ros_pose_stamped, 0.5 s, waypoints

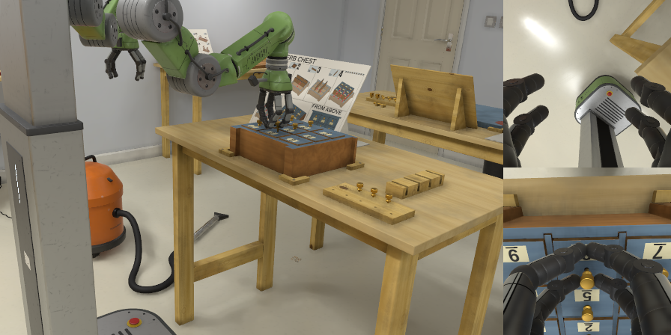R 472 -135 121, 0 0 -100, 0 100 0, 0, tips 18 -7 146, 18 6 146, -18 14 147, -18 -14 147. L 325 513 175, 0 0 -100, 64 -77 0, 83, tips 18 49 146, 18 -50 146, -18 -49 147, -18 50 147. Base. Camera -399 -1126 435, 59 74 -32, 79 -62 4
right_pose: {position: {x: 0.4716, y: -0.1347, z: 0.1209}, orientation: {x: 0.001, y: -1.000, z: 0.000, w: 0.001}}
right_gripper: {position: 0.0000}
right_thumb: {thumb_x: 0.0183, thumb_y: -0.0069, thumb_z: 0.1461}
right_index: {index_x: 0.0184, index_y: 0.0061, index_z: 0.1459}
right_middle: {middle_x: -0.0184, middle_y: 0.0136, middle_z: 0.1467}
right_ring: {ring_x: -0.0184, ring_y: -0.0142, ring_z: 0.1465}
left_pose: {position: {x: 0.3255, y: 0.5128, z: 0.1751}, orientation: {x: 0.940, y: 0.342, z: 0.001, w: 0.001}}
left_gripper: {position: 0.0830}
left_thumb: {thumb_x: 0.0185, thumb_y: 0.0494, thumb_z: 0.1464}
left_index: {index_x: 0.0184, index_y: -0.0496, index_z: 0.1461}
left_middle: {middle_x: -0.0184, middle_y: -0.0492, middle_z: 0.1468}
left_ring: {ring_x: -0.0184, ring_y: 0.0499, ring_z: 0.1469}
base: {forward: 0.0000, left: 0.0000, turn_left: 0.000}

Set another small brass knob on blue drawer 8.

right_pose: {position: {x: 0.4713, y: -0.1351, z: 0.1146}, orientation: {x: 0.000, y: -1.000, z: 0.000, w: 0.000}}
right_thumb: {thumb_x: 0.0183, thumb_y: -0.0049, thumb_z: 0.1452}
right_index: {index_x: 0.0184, index_y: 0.0028, index_z: 0.1444}
right_middle: {middle_x: -0.0184, middle_y: 0.0077, middle_z: 0.1447}
right_ring: {ring_x: -0.0184, ring_y: -0.0088, ring_z: 0.1446}
left_pose: {position: {x: 0.3253, y: 0.5127, z: 0.1752}, orientation: {x: 0.940, y: 0.342, z: 0.001, w: 0.001}}
left_gripper: {position: 0.0837}
left_thumb: {thumb_x: 0.0185, thumb_y: 0.0504, thumb_z: 0.1464}
left_index: {index_x: 0.0184, index_y: -0.0497, index_z: 0.1460}
left_middle: {middle_x: -0.0184, middle_y: -0.0497, middle_z: 0.1460}
left_ring: {ring_x: -0.0184, ring_y: 0.0505, ring_z: 0.1469}
